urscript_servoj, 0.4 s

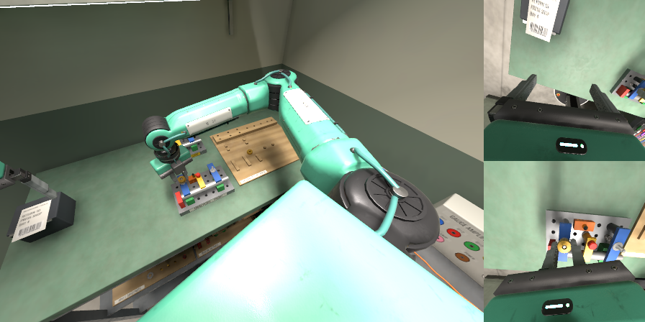R joints 91 33 -97 112 -92 84 -106, 515 -99 962, 1 -1 -100, 8 -100 1, 25. L joints 98 48 -87 105 -82 98 -123, 566 238 1093, 0 0 -100, 0 -100 0, 110. Torso joints 651. Base. Head -40 48. Camera 116 -50 1440, 51 -43 -75, -64 -77 0
servoj([1.5845, 0.5837, -1.6921, 1.9497, -1.6134, 1.4643, -1.8492]) # right
rq_move(197) # right
servoj([1.7105, 0.8449, -1.5104, 1.8350, -1.4390, 1.7039, -2.1398]) # left
rq_move(0) # left
set_torso([0.651])
set_base([0.000, 0.000, 0.0000])
set_head([-0.6949, 0.8429])

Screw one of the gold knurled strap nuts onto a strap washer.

servoj([1.5710, 0.5823, -1.6807, 1.9471, -1.6217, 1.4705, -0.8850]) # right
rq_move(255) # right
servoj([1.7108, 0.8452, -1.5101, 1.8342, -1.4386, 1.7043, -2.1407]) # left
set_base([0.000, 0.000, 0.0003])
